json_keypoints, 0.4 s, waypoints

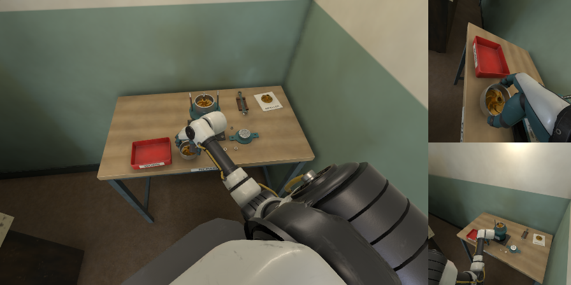R 490 -240 47, -1 0 -100, 89 45 0, 73, tips 15 4 124, 24 92 125, 6 92 125, -10 42 56, -22 41 51. Base. Head -36 54. Camera 54 -47 732, 47 -35 -81, -59 -81 0
{"arm": {"points": [490.2, -240.6, 167.3, 448.2, -260.9, 47.5, 530.9, -219.3, 47.1], "thumb": [15.0, 4.3, 124.3], "index": [23.8, 92.2, 125.1], "middle": [6.3, 91.6, 125.3], "ring": [-10.0, 42.4, 56.0], "little": [-21.7, 41.0, 50.9]}, "base": [0.0, 0.0, 0.000], "head": [-0.630, 0.934]}

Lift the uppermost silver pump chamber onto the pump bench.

{"arm": {"points": [489.9, -240.5, 143.3, 454.5, -257.7, 23.4, 524.6, -222.5, 23.2], "thumb": [15.8, 28.2, 123.0], "index": [22.8, 79.8, 125.4], "middle": [6.3, 80.4, 124.2], "ring": [-10.5, 41.9, 56.5], "little": [-21.2, 40.6, 51.2]}, "base": [0.0, 0.3, 0.001]}
